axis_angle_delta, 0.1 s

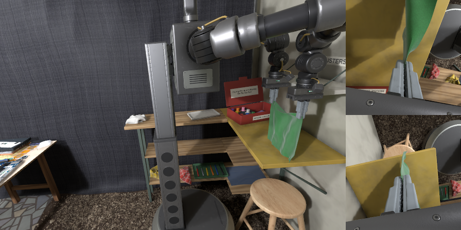R 451 -230 244, 0 0 -100, -100 3 0, 3. L 457 -18 245, 0 0 -100, -100 3 0, 3. Base. Camera -72 -891 548, 0 93 -36, 100 -4 -8

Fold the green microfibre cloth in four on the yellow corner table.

right position: -0.3 -0.2 -1.5; rotation: 0.01 -0.51 -0.86 0.3; gripper: 0.1
left position: -0.1 -0.2 -1.5; rotation: -0.93 -0.13 -0.35 0.4; gripper: 0.2
